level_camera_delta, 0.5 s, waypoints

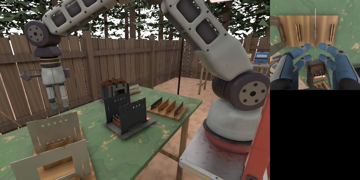R -291 215 472, 0 100 2, -50 -2 86, 21, tips 18 -19 146, 18 19 147, -18 19 146, -18 -19 147. Camera 414, -1 32 95, 100 2 0

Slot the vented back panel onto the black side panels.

R472516487500503501500t500500500i500499500m500500500r500500500
